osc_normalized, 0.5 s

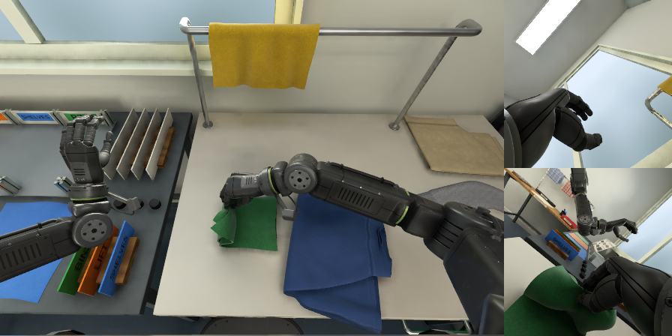R 399 56 885, 2 39 -92, 4 92 39, 2, tips 13 28 104, 19 44 106, 4 43 108, -11 39 103, -23 40 92. L 482 310 1060, 100 0 3, 3 -1 -100, 32, tips 13 -17 105, 17 -62 105, 4 -61 105, -10 -62 102, -23 -64 92. Base. Head 0 53. Camera 127 1 1393, 60 0 -80, 0 -100 0

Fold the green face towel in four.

[0.006, -0.285, -0.160, 0.344, -0.027, -0.027, 0.99, 0.000, 0.000, 0.000, -0.003, -0.006, -0.004, 0.000, 0.000, 0.000, 0.000, 0.000, 0.000, 0.000, 0.000, 0.000, 0.001, -0.002, 0.000, 0.000, 0.000, 0.000, 0.21, 0.000, 0.000, 0.000, 0.000, 0.000, 0.000, 0.000, 0.000, 0.000, 0.000, 0.000, 0.000, 0.000, 0.000, 0.000, 0.000, 0.000, 0.000, 0.000, 0.000]
